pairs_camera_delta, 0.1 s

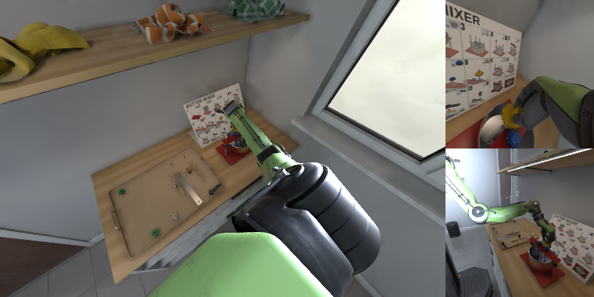R 83 -136 875, 1 59 80, 48 -71 52, 11, tips 15 33 124, 23 59 125, 6 59 125, -10 42 56. Base. Head -41 53. Camera 800, 0 -61 -80

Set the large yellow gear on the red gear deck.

position x=-1 y=+0 z=+0 rotation rx=-0.1 ry=-0.1 rz=+0.0 grip=+4 thumb thumb_x=+0 thumb_y=-3 thumb_z=+0 index index_x=+0 index_y=+3 index_z=+0 middle middle_x=+0 middle_y=+3 middle_z=+0 ring ring_x=+0 ring_y=-1 ring_z=+0 | head pan=+0.1 tilt=+0.0
